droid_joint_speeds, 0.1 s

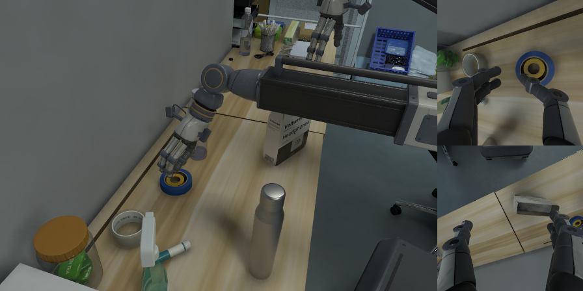R joints -19 112 193 0 -112 -71, 588 17 304, 0 0 -100, 0 100 0, 126, tips 0 -75 146, 12 74 147, -12 74 147. L joints 14 88 246 -24 -70 87, 746 444 85, 20 45 -87, 15 -89 -43, 31, tips 0 25 146, 12 -23 147, -12 -23 146. Torso joints 462. Camera 278 877 628, 48 -64 -60, -78 -62 3

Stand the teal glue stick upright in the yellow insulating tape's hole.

[0.00, 0.00, 0.000, 0.00, 0.00, 0.00, 0.00, 0.000, 0.000, 0.000, 0.000, 0.000, 0.000, 0.000, 0.000, 0.000, 0.28, 0.04, -0.080, 0.04, -0.09, 0.73, 0.75, 0.000, 0.000, 0.000, 0.000, 0.000, 0.000, 0.000, 0.000, 0.000, 0.000]
